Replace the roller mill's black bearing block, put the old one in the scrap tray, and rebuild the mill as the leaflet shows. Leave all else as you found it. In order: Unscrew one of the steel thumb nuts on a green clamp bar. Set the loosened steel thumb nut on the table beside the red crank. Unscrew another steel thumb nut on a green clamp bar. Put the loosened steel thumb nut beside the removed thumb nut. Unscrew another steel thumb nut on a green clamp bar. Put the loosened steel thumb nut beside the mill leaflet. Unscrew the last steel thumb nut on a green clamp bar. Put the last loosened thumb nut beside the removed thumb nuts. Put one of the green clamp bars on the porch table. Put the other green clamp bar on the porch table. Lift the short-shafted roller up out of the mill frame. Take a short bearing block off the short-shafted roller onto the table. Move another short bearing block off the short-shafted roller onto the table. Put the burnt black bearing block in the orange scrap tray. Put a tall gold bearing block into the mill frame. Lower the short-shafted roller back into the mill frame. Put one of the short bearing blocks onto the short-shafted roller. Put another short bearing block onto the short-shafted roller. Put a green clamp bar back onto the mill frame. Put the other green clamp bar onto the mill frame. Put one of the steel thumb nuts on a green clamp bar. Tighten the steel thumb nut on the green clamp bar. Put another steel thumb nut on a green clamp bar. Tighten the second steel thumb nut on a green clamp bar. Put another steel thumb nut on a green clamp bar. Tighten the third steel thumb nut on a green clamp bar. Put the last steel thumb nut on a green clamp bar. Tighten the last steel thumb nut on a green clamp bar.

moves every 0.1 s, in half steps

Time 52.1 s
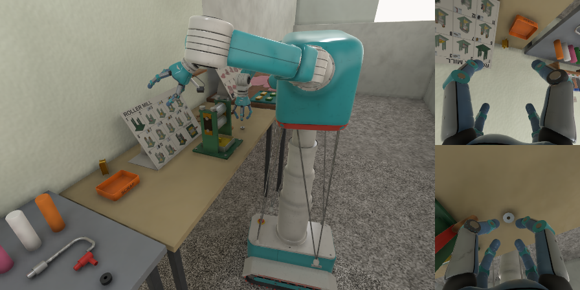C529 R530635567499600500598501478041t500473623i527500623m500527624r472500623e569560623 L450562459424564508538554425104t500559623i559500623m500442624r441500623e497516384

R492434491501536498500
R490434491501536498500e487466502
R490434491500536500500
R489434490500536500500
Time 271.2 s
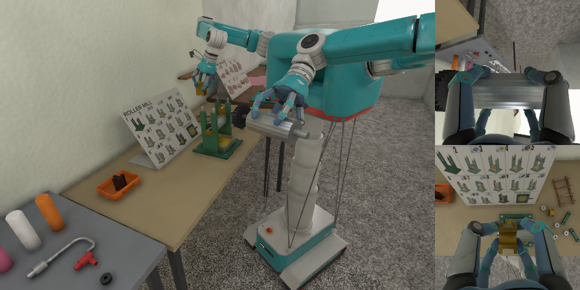C529 R478574514463591520590530531031t500478623i524500623m500523623r477500622e486518574 L531562377444565448582552477073t500544623i545500623m500458623r457500623e619514364

Rm503471483 Lt501479496m510533489
Rm503471483 Lt501479496m510533489
Rm503471483 Lt501479496m510533489
Rm503471483 Lt501479495m510533489
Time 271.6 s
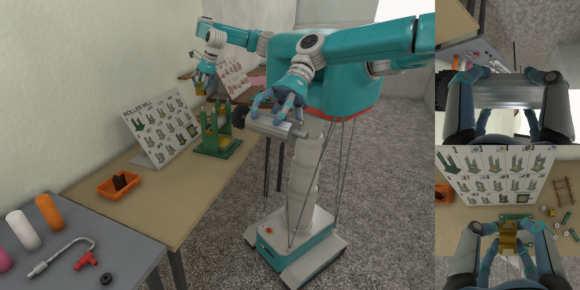C529 R478574514463591520590530531031t500478623i524500623m500523623r477500622e486518574 L531562377445565449582552477073t500544623i545500623m500458623r457500623e619514364

Rm503471483 L505490504500500500500t501479495m510533489 B500500500
R503496499m503471483 L503492503t501479496m510533489 B500500499
Rm503471483 Lt501479496m510533489 B502500498
R503496499m503471483r528500484 L503492505t501479496m510533489 B502500496
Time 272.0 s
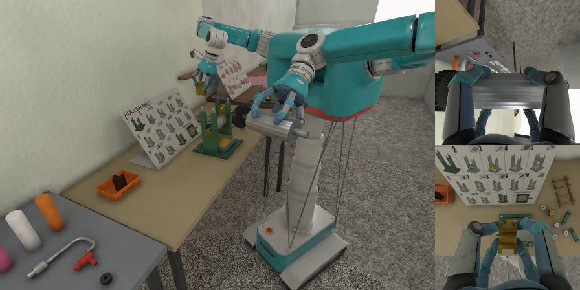C529 R479574514463591520590530531031t500478623i524500623m500523623r477500622e487518574 L531562378445566449583551477073t500544623i545500623m500458623r457500623e619514364

R501496496500498500500m503471483 L498492506t501479496m510533489 B502500495
R505494497m503471483 L499492508501502503500t501479496m510533489 B502500493
R505494497m503471483 L499492508t501479496m510533489 B501499493
R504496495500498500500m503471483 L500492506t501479496m510533489 B501499492
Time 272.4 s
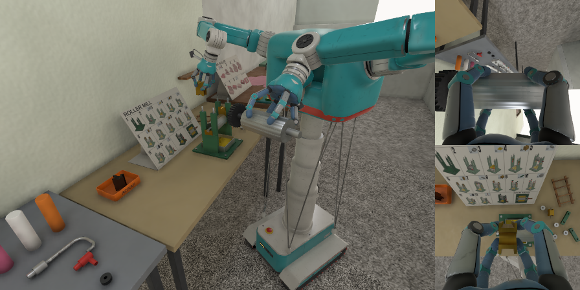C529 R478574515463591521590530531031t500478623i524500623m500523623r477500622e487518575 L528562379443566450582552475073t500544623i545500623m500458623r457500623e616514364

R502496492500496500500m503471483 L499492508t501479496m510533489 B501499490
R501496490m503471483 L497492510500502500500t501479495m510533489 B501499489
R503496490499498502500m503471483 L497492510t501479495m510533489 B501498488
R504496489499496502500m503471483 L498492508501502503500t501479496m510533489 B501498486
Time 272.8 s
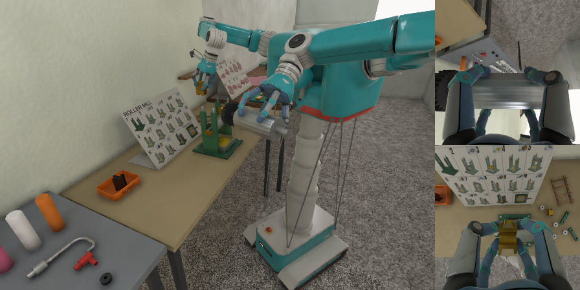C529 R478574516463591521591530530031t500478623i524500623m500523623r477500622e489518576 L522562382442566452581551471073t500544623i545500623m500458623r457500623e610514363

R503496484500494500500m503471483 L499492508t501479496m510533489 B501497486
R502496482500494500500m503471483 L499492508t501479496m510533489 B501496485
R502496482500494500500m503471483 L499492508t501479496m510533489 B501496484
R502496482500494500500m503471483 L499492508500502500500t501479496m510533489 B502495483
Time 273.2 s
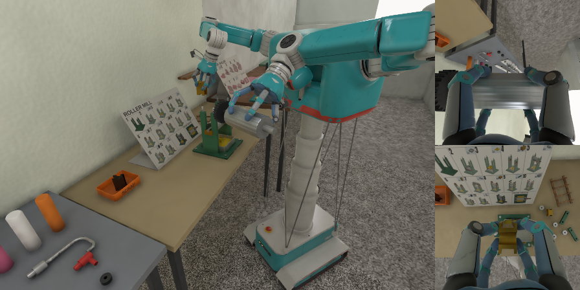C529 R479574516463591521591530530031t500478623i524500623m500523623r477500622e492518577 L517562386439566455579552468073t500544623i545500623m500458623r457500623e603514363

R502494480500494500500m503471483 L499490508t501479496m510533489 B503494482
R501496477500494500500m503471483 L499492508t501479496m510533489 B502493482
R500496473499494502500m503471483 L502494507501500503500t501479496m510533489 B502493482
R502494473499492502500m503471483 L504492508t501479496m510533489 B503492480
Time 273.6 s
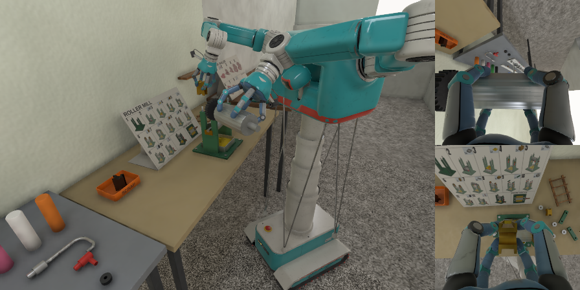C529 R479574517464591522591530529031t500478623i524500623m500523623r477500622e494519577 L509562391437566459577551463073t500544623i545500623m500458623r457500623e594514363

R500494475500492500500m503471483 L501492511t501479495m510533489 B503491480
R499498470498492499500m503471483 L499492508t501479495m510533489 B502490481
R502496469498492499500m503471483 L502492507t501479496m510533489 B502489479
R504494470499492502500m503471483 L504490508t501479496m510533489 B502488478
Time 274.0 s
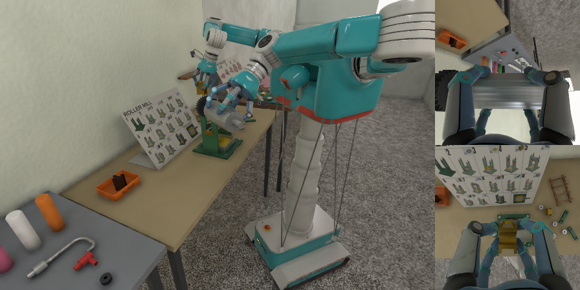C529 R479574517464591521591529528031t500478623i524500623m500523623r477500622e498519578 L501562398434566464575551458073t500544623i545500623m500458623r457500623e583514363

R501494471499492502500m503471483 L501492511t501479496m510533489 B502487478
R500496468500490500500m504471483 L499492508502502501500t501479496m510533489 B502486477
R502496467500490500500m504471483 L499492508t501479496m510533489 B502485476
R502496467500490500500m504471483 L502492507t501479496m510533489 B502484477
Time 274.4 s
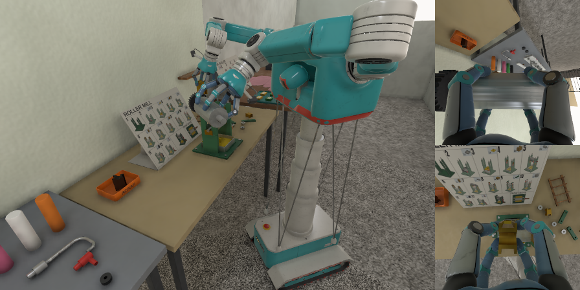C529 R479574518464591521591530528031t500478623i524500623m500523623r477500622e501520579 L494562405432566469571551453073t500544623i545500623m500458623r457500623e572514364

R501496465500490500500t501520489m504471483 L504492508499500502500t501479496m510533489 B502483477
R499496464499490502500t501520489m504471483 L504492508t501479496m510533489 B502482478
R502496463499490502500t501520489m504471483 L504492506t501479495m510533489 B501481477
R503494465500490500500m504471483 L504492506t501479495m510533489 B501480477
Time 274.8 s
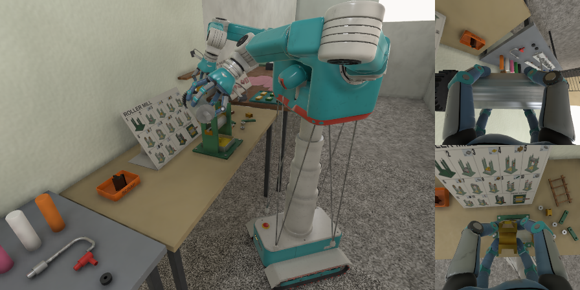C529 R478574517464591521591530528031t500478623i524500623m500523623r477500622e504520578 L486562413429566474567551447073t500544623i545500623m500458623r457500623e561514366

R505494466500490500500m504471483 L506492508t501479496m510533489 B501479473
R502496469500492500500m504471483 L502492513502502501500t501479496m510533489 B501478475
R499496464500490500500m504471483 L501494509t501479496m510533489 B501477476
R500494462499490502500m504471483 L504492506t501479496m510533489 B501475476
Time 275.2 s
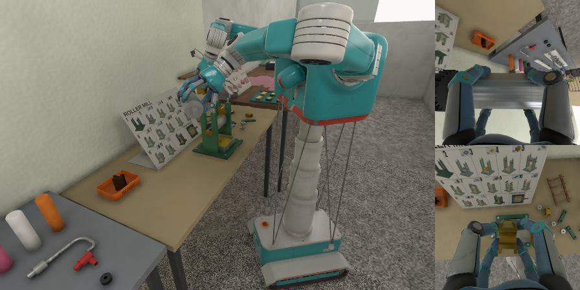C529 R479574519464591522592529527031t500478623i524500623m500523623r477500622e509521578 L478562424427566480562551441073t500544623i545500623m500458623r457500623e548514370

R502494461499490502500m504471483 Lt501479496m510533489 B501474477
R502496461500490500500m504471483e495494465 L507492504501498503500t501479496m510533489 B501473478
R502496463500488500500m504471483 L507492504t501479496m510533489 B500472479
R502496463500488500500m504471483 Lt501479496m510533489 B500471480
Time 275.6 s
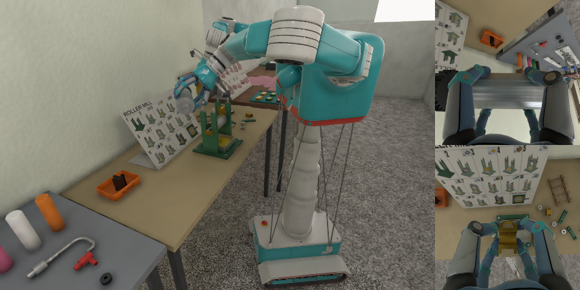C529 R478574518464591522592530527031t500478623i524500623m500523623r477500622e512520576 L473562431426565485559552438073t500544623i545500623m500458623r457500623e538514373

R505494464499490502500m504471483 L507492504t501479495m510533489 B500470475
R503494472499492502500m504471483 L505492512t501479495m510533489 B500469478
R500498468500492500500m504471483 L504492506t501479496m510533489 B500468481
R502496463500490500500m504471483 Lt501479496m510533489 B500467480
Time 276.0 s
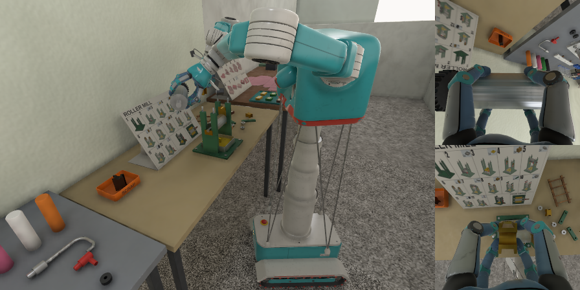C529 R478574519464591522591530527031t500478623i524500623m500523623r477500622e516520576 L467562442425565490553552433073t500544623i545500623m500458623r457500623e527514378

R503494463500490500500t501520490m504471484 L509492499t501479496m510533489 B499466482
R503494465500490500500t501520490m504471484 Lt501479496m510533489 B499464484
R504494468500492500500m504471483r527501484 L508492501502498501500t501479496m510533489 B499464480
R502496473499492502500m504471483 L506492508t501479496m510533489 B499463483
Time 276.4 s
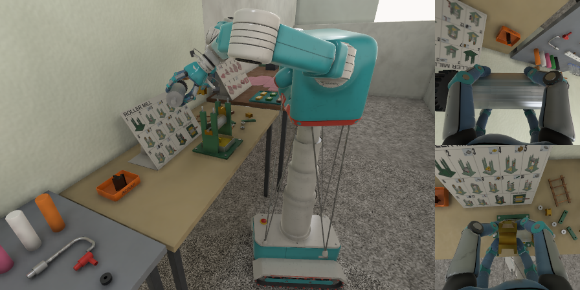C529 R478574518464591522591530528031t500478623i524500623m500523623r477500622e519520575 L464562450424565495549552430073t500544623i545500623m500458623r457500623e519514382

R503498472500492500500m504471483 L505494504t501479496m510533489 B499462486
R506494468500492500500m504471483 Lt501479496m510533489 B499461484
R505494472499492502500m504471484 Lt501479495m510533489 B498460487
R502496473499492502500t501520490m504471484 L507492498500498500500t501479495m510533489 B498459490
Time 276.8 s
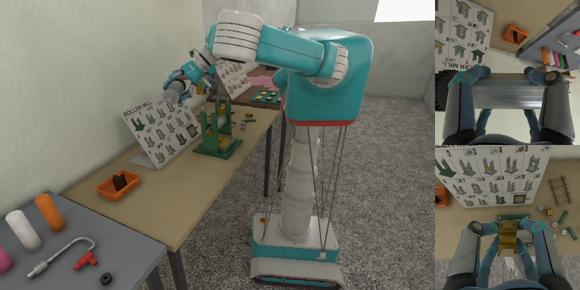C529 R478574517464591521591530529031t500478623i524500623m500523623r477500622e521521573 L461562456424565499546552428073t500544623i545500623m500458623r457500623e513514386

R502496473500492500500t501520490m504471484 L509492497t501479496m510533489 B498459486
R502496482t501520490m504471484 L506492506t501479496m510533489 B498458488
R502496482500496500500t501520490m504471484 L506492502t501479496m510533489 B498457491
R505494477500494500500t501520490m504471484 Lt501479496m510533489 B497457489
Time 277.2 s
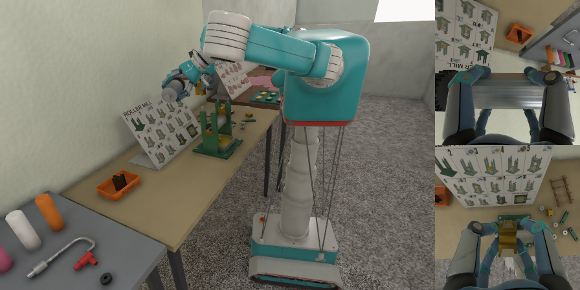C529 R477574517464591521591530529031t500478623i524500623m500523623r477500622e523521573 L459562462425566501544551426073t500544623i545500623m500458623r457500623e507514390

R506494481499494502500t501520490m504471484 Lt501479496m510533489 B497456492
R506494483499496502500t501520490m504471484 L507492498t501479496m510533489 B497456490
R504496489500496500500t501520490m504471484 L505494504t501479495m510533489 B497455491
R504496489t501520490m504471484 L506494500502498501500t501479496m510533489 B497455493
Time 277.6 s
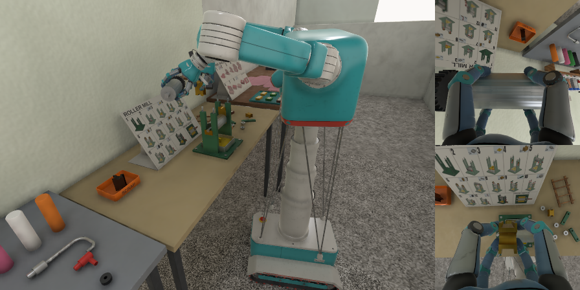C529 R477574516464591520591530530031t500478623i524500623m500523623r477500622e524521571 L458562464425566503542551425073t500544623i545500623m500458623r457500623e504514392

R506494489502498501500t501520490m504471484 Lt501479496m510533489 B497454493
R505494491500496500500t501520490m504471484 L509490497t501479496m510533489 B496454495
R503496490t501520490m504471484 L508492496t501479496m510533489 B496454496
Rt501520490m504471484 Lt501479496m510533489
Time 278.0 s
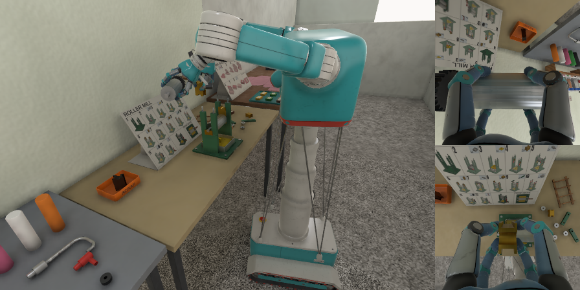C529 R477574515464591520590529531031t500478623i524500623m500523623r477500622e524521571 L458562465425566503542551425073t500544623i545500623m500458623r457500623e502514393

Rt501520490m504471484 Lt501479495m510533489
R503496497499498502500t501520490m504471484 L505492497502498501500t501479495m510533489
R504496493t501520490m504471484 L506492494t501479496m510533489
R504496495t501520490m504471484 Lt501479496m510533489
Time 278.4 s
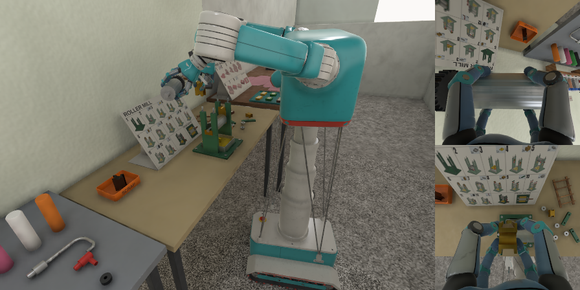C529 R477574515463591519590530531031t500478623i524500623m500523623r477500622e524521571 L457562465424565503542552425073t500544623i545500623m500458623r457500623e502514393

R503496499502500501500t501520490m504471484 L507492498t501479496m510533489
Rt501520490m504471484 Lt501479496m510533489
Rt501520490m504471484 Lt501479496m510533489
Rt501520490m504471484 Lt501479496m510533489
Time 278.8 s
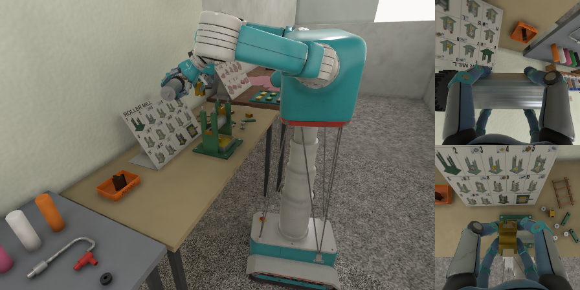C529 R477574514463591520590530531031t500478623i524500623m500523623r477500622e524521570 L457562465425566503542552425073t500544623i545500623m500458623r457500623e502514392

Rt501520490m504471484 Lt501479496m510533489
Rt501520490m504471484 Lt501479496m510533489
Rt501520490m504471484 Lt501479496m510533489 B500500500
R511498493t501520490m504471484 Lt501479496m510533489
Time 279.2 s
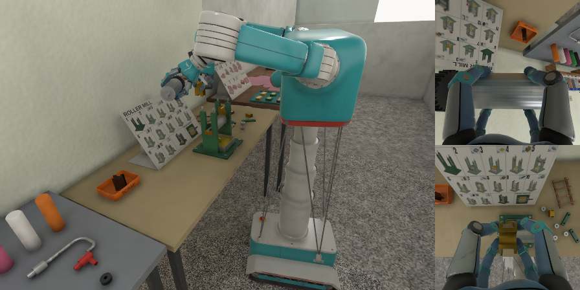C529 R477574514463591520590530531031t500478623i524500623m500523623r477500622e523521570 L457562465424565503542552425073t500544623i545500623m500458623r457500623e502514392

R516502482t501520490m504471484r527501485 Lt501479496m510533489
R531506476500502500500t501520490m505471484 L505492512500502500500t501479495m510533489
R543506464500502500500t501520490m505471484 L510488509t501479495m510533489
R538518453501500498500t501520490m505471484 L509490499502500501500t501479495m510533489
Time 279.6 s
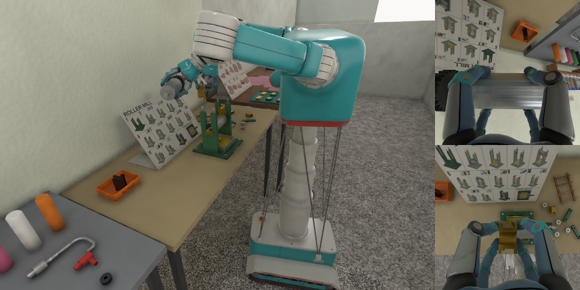C529 R482576509463591520590530531031t500478623i524500623m500523623r477500622e523522566 L457562467425566503541551425073t500544623i545500623m500458623r457500623e501514393

R526530460501498498500t501520490m505471484 L504494489t501479496m510533489
R513532479t501520490m505471484 Lt501479496m510533489
R509522492t501520490m505471484 L506492500t501479496m510533489
R508510496t501520490m505471484 Lt501479496m510533489
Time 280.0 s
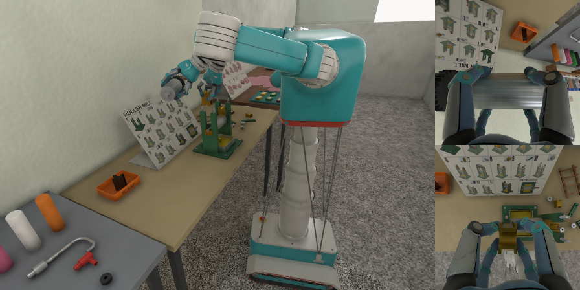C529 R485583504464591520591529531031t500478623i524500623m500523623r477500622e523525562 L457562465425566503542551425073t500544623i545500623m500458623r457500623e502514392

R505500497t501520490m505471484 Lt501479495m510533489
Rt501520490m505471484 L505492497t501479495m510533489
Rt501520490m505471484 Lt501479496m510533489
Rt501520490m505471484 Lt501479496m510533489
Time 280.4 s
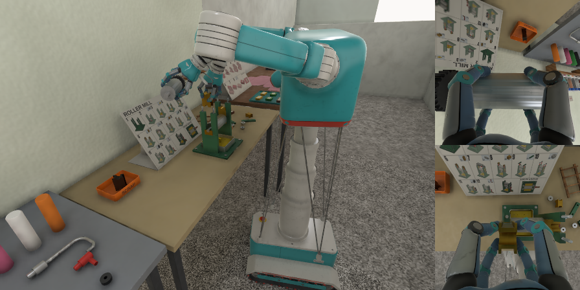C529 R485583503464591520591529531031t500478623i524500623m500523623r477500622e523526561 L458562465425566503542551425073t500544623i545500623m500458623r457500623e502514392

Rt501520490m505471484 Lt501479496m510533489
Rt501520490m505471484 Lt501479496m510533489
Rt501520490i470501483m505471484 Lt501479495m510533489
Rt501520490m505471484 Lt501479495m510533489
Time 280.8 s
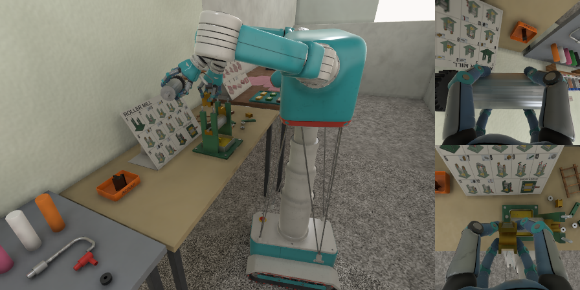C529 R485583503464591520591529531031t500478623i524500623m500523623r477500622e523526561 L458562465425566503542551425073t500544623i545500623m500458623r457500623e502514392

Rt501520490m505471484r526501485 Lt501479496m510533489
Rt501520490m505471484r526501485 Lt501479496m510533489
Rt501520490m505471484r526501485 Lt501479496m510533489
R504496499500498500500t501520490m505471484r526501485 Lt501479496m510533489
R503500499501496498500t501520490m505471484r526501485 Lt501479495m510533489
